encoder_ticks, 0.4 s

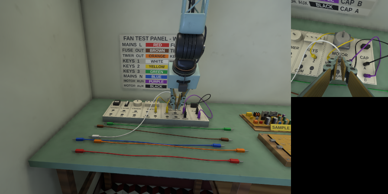R joints 68 50 125 26 -25 -4, 263 -738 90, 0 -50 -87, -100 -1 0, 11. Torso joints 241. Base. Camera 361 2 416, 8 -93 -36, -100 -8 1
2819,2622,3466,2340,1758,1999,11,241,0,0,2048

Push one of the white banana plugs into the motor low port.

2819,2629,3464,2337,1754,2002,0,241,0,0,2048
